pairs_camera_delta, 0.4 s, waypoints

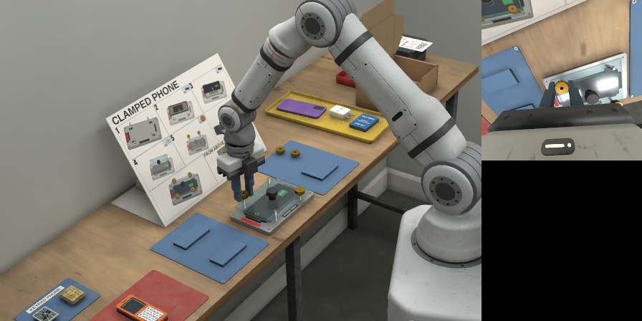R 7 80 1966, 7 84 54, 78 -38 49, 25. Base. Camera 1175, -7 -84 -53

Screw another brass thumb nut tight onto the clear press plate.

position x=+1 y=+8 z=+6 rotation rx=+0.0 ry=+0.8 rz=+0.4 grip=-10 | base forward=+0 left=+0 turn_left=+0.0
